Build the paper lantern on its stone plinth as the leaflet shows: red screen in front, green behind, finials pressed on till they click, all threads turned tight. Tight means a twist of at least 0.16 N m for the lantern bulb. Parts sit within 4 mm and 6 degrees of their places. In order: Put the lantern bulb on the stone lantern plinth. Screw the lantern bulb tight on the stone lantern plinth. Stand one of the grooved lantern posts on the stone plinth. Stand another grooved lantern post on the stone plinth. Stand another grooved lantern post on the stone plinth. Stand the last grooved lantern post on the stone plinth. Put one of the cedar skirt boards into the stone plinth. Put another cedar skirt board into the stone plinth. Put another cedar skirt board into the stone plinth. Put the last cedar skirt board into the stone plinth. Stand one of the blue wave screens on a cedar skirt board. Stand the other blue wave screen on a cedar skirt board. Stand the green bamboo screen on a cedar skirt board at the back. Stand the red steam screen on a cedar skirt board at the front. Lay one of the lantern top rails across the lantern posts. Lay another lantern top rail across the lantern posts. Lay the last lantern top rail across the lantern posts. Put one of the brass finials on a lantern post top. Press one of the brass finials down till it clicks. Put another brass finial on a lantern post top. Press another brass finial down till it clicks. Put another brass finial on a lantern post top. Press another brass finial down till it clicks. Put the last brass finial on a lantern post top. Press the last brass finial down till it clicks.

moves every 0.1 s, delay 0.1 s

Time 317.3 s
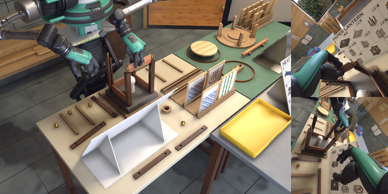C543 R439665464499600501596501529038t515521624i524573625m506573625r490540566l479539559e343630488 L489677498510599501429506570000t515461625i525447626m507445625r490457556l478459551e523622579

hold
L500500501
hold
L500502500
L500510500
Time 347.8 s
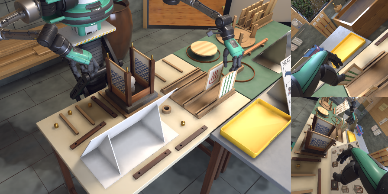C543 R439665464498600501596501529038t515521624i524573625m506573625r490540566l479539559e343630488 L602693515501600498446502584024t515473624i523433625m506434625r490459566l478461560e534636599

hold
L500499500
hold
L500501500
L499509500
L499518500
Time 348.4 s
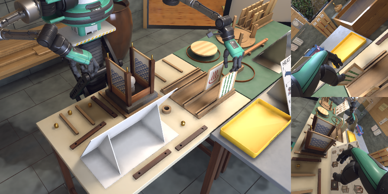C543 R439665464498600501596501529038t515521624i524573625m506573625r490540566l479539559e343630488 L603694515502600498446502584024t515473624i523433625m506434625r490459566l478461560e534637599

L499523500
L500522500
L500514500
L500505500
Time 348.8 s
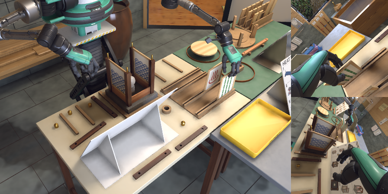C543 R439665464498600501596501529038t515521624i524573625m506573625r490540566l479539559e343630488 L603702515502600498446502584024t515473624i523433625m506434625r490459566l478461560e532641597

hold
hold
Lt500494500i498503500m498504500
Lt501487498i499507498m498507497
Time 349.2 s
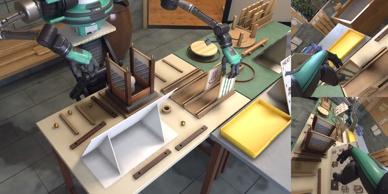C543 R439665464499600501596501529038t515521624i524573625m506573625r490540566l479539559e343630488 L603704515502600498446502584024t515473624i523434625m506434625r490459566l478461560e532641596

Lt502486497i499507498m498507497
Lt502486496i500507498m499507497
Lt502487496i499507498m500507497
Lt502488496i499507498m500507497
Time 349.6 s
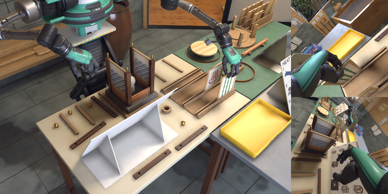C543 R439665464498600501596501529038t515521624i524573625m506573625r490540566l479539559e343630488 L603704515502600498446502584002t517458622i522441624m504443622r490459566l478461560e532641596

Lt502487494i499507497m501507496
hold
Lt501487495
hold
Li500506498
hold
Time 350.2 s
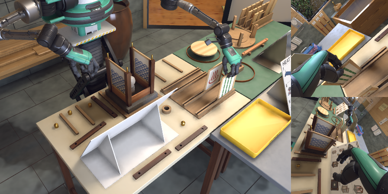C543 R439665464498600501596501529038t515521624i524573625m506573625r490540566l479539559e343630488 L603704515502600498446502584000t517457622i522441623m505443621r490459566l478461560e532641596

L500498500
L500490500
L499482500
L495480499
L489481497e507486513
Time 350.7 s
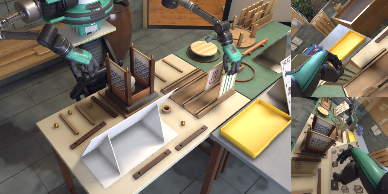C543 R439665464498600501596501529038t515521624i524573625m506573625r490540566l479539559e343630488 L602699515502600498446502584000t517457622i522441623m505443621r490459566l478461560e533640598

L476481491
L463479486
L452476481499501501500
L447471478499502501500
